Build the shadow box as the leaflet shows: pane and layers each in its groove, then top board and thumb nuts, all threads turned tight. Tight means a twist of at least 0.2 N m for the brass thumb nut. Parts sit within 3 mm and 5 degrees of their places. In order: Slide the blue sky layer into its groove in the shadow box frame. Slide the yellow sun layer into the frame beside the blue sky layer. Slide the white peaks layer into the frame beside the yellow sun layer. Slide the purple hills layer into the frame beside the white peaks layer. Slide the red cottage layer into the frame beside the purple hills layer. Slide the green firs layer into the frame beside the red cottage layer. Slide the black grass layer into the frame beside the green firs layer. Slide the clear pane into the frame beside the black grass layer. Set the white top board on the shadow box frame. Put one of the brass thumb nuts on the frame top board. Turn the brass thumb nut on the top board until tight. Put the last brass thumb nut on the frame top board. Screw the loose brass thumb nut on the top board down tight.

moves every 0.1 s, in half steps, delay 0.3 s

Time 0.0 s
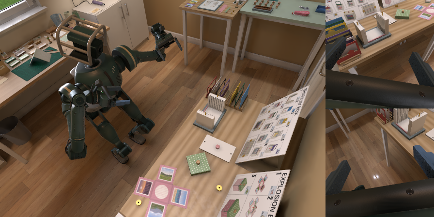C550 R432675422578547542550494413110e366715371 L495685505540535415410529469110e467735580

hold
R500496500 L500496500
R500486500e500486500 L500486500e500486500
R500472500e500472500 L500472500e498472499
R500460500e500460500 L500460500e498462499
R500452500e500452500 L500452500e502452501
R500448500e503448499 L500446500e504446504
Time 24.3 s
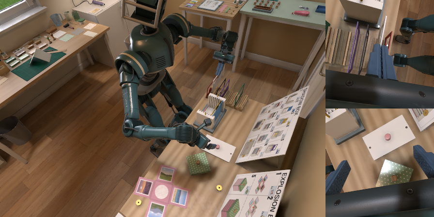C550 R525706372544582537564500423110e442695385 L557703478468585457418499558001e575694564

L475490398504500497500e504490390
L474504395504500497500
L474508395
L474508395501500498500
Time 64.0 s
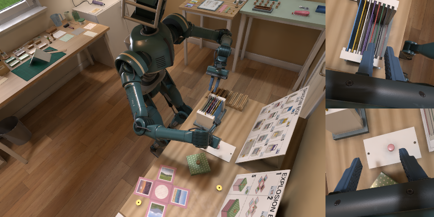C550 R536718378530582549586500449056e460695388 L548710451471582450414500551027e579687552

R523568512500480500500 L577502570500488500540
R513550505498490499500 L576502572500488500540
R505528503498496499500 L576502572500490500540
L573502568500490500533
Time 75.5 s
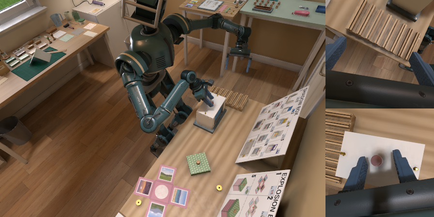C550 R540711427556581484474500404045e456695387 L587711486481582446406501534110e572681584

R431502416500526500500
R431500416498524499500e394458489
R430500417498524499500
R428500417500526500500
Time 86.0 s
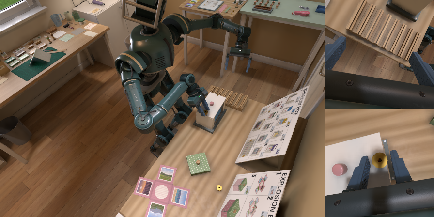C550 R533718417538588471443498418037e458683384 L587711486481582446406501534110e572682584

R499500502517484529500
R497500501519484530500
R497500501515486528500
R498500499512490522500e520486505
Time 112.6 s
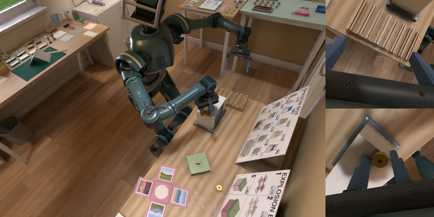C550 R533719418500600500414500448036e467676385 L587711486481582446406501534110e572680584

R500500500502390501500
R500500500501390498500
R500500500501390498500
R501500498500390500500
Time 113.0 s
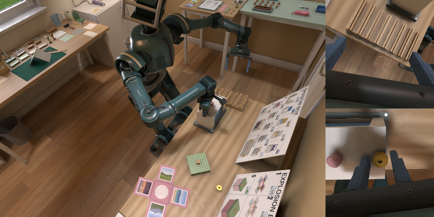C550 R533719418500600500481500402036e467675385 L587711486481582446406501534110e572680584

R500500500500392500500
R500500500500392500500
R498500499500390500500
R500500500500390500500
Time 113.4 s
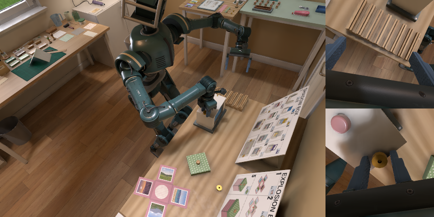C550 R533719418500600500560500420036e466674385 L587711486481582446406501534110e572680584

R500500500500390500500
R500500500502390501500
R500498500502390501500
R500498500500392500500
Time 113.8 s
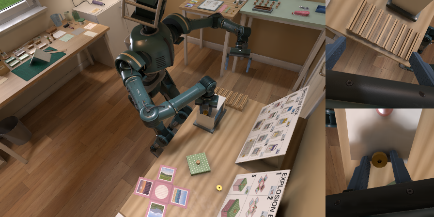C550 R533719418501600500599499490036e466673385 L587711486481582446406501534110e572680584

R500500500500392500500
R500502500500400500483
R500500500500446500500
R500500500500500500500e498494499
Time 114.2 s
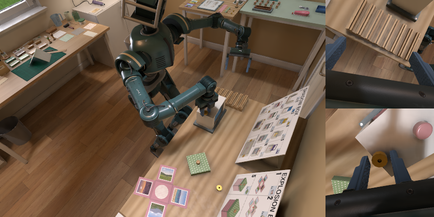C550 R533719418500600500575500566036e466672385 L587711486481582446406501534110e572680584

R500500500500554500500e500496500
R500500500500594500500
R500500500500608500500
R500500500500610500493
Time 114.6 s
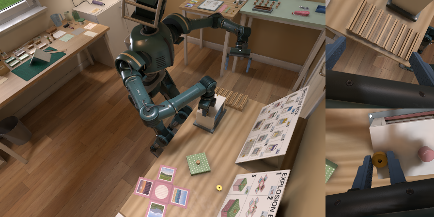C550 R533719418500600500556500583025e466671384 L587711485481582446406501534110e572680584

R500500500500610500500
R500500500500610500500
R500500500500610500500
R502500501500610500500
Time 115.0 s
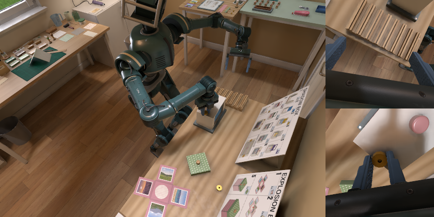C550 R533719418500600500599500517025e466673385 L587711486481582446406501534110e572680584

R502500501499610502500e504496500
R500500500499610502500
R500500500500610500500
R500500500500610500500
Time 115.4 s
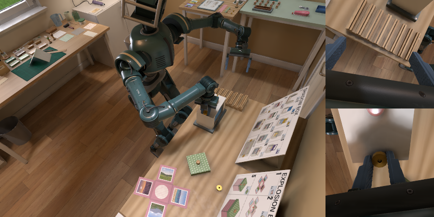C550 R533719418501600500579500439025e466673385 L587711486481582447406501534110e572681584

R500500500500610500500
R502502501500610500500
R500502500500610500500
R500502500499606502500
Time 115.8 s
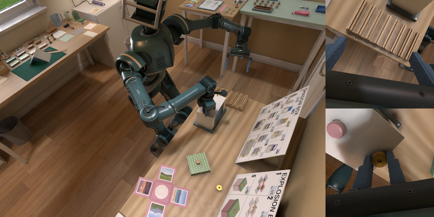C550 R533719418500600500508500400025e466674385 L587711486481582446406501534110e572681584

R500500500500496500500
hold
hold
hold
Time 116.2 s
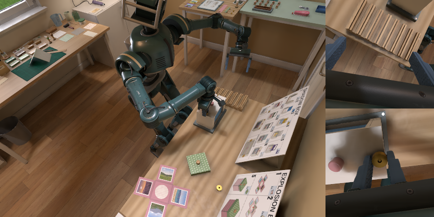C550 R533719418500600500442500419025e466675385 L587711486481582446406501534110e572681584

hold
R500500500500498500516
hold
hold
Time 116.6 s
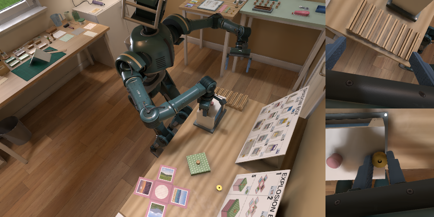C550 R533719418501600500459500409025e466675385 L587711486481582446406501534110e572681584

hold
hold
hold
R500478496499502497500
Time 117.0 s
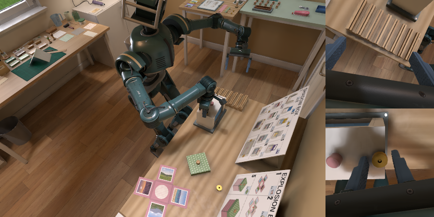C550 R533719418501600500460500408041e466675385 L587711486481582446406501534110e572681584

R501458485498504495505
R505462451494506490500
R507476414491506487500
R508488394490508484500
R508496392489508481500
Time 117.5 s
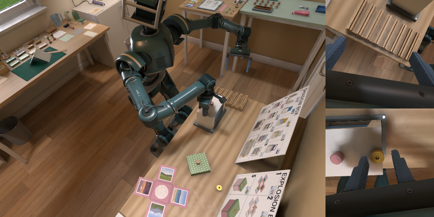C550 R533713413505600498458500409046e464672383 L587711486481582446406501534110e572681584

R508500392489508481500
R508500392490508484500
R508500392490508484500
R508500392488510483500
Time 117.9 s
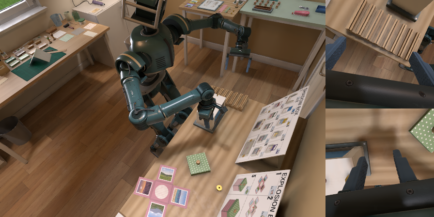C550 R535711390517598490452499412046e453671380 L587711486481582446406501534110e572681584

R506500391488510483500
R506500391488508483500
R508498392488508483500
R507500394489508481500
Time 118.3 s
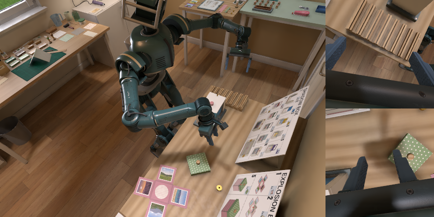C550 R536711366528594481446499416046e447672379 L587711486481582446406501534110e572681584

R507510394489510481500
R507526398488510480500
R508554421487510482500
R506578445487510482500
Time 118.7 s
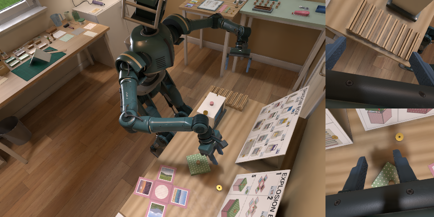C550 R537712342538588471441499419046e445674379 L587711486481582446406501534110e572681584

R505594469488508485500e491534504
R502598487488506487500
R503582499492504489500
R503562504495504493500
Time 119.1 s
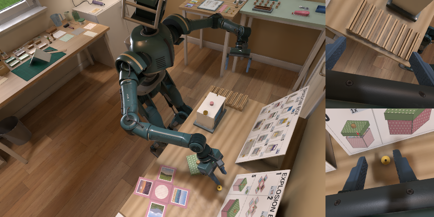C550 R538727328546579460435500424046e444680380 L587711486481582446406501534110e572681584

R501532503
hold
hold
hold
